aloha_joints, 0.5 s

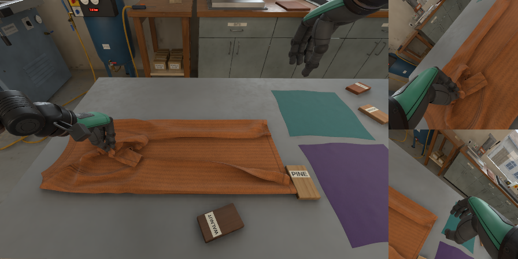R joints 93 58 -55 109 -112 93 -137, 545 -238 1069, -1 0 -100, 100 0 -1, 40, tips 15 19 124, 21 74 125, 4 74 125, -13 75 122, -28 76 109. L joints 44 74 -40 124 62 -59 24, 485 242 859, 0 0 -100, -93 38 0, 0, tips 15 -38 125, 22 -51 126, 4 -49 126, -13 -47 122, -28 -49 109. Torso joints 197. Base. Head 0 35. Camera 167 0 1246, 70 0 -71, 0 -100 0
[0.767, 1.299, -0.689, 2.164, 1.085, -1.028, 0.427, 0.00, 0.015, -0.038, 0.125, 0.022, -0.051, 0.126, 0.004, -0.049, 0.126, -0.013, -0.047, 0.122, -0.028, -0.049, 0.109, 1.624, 1.013, -0.957, 1.896, -1.952, 1.628, -2.390, 0.42, 0.015, 0.019, 0.124, 0.021, 0.074, 0.125, 0.004, 0.074, 0.125, -0.013, 0.075, 0.122, -0.028, 0.076, 0.109, 0.197, 0.000, 0.000, 0.000, -0.001, 0.612]

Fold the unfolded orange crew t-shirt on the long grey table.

[0.748, 1.312, -0.695, 2.172, 1.072, -1.006, 0.437, 0.00, 0.017, -0.060, 0.117, 0.020, -0.039, 0.121, 0.005, -0.042, 0.122, -0.013, -0.048, 0.122, -0.028, -0.050, 0.109, 1.624, 1.013, -0.957, 1.896, -1.952, 1.628, -2.390, 0.42, 0.015, 0.018, 0.125, 0.021, 0.075, 0.125, 0.004, 0.074, 0.125, -0.013, 0.075, 0.122, -0.028, 0.076, 0.109, 0.197, 0.000, 0.000, 0.000, -0.001, 0.609]
